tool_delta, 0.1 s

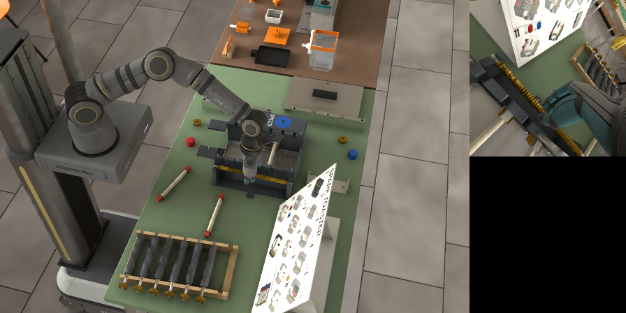R 14 1376 1077, 3 91 42, -24 41 -88, 9, tips 13 29 105, 17 50 105, 3 50 106. Base. Camera 1458, -2 77 64, 100 3 0

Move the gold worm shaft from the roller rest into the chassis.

R500502505500504498491t501517494i500490496m501493497
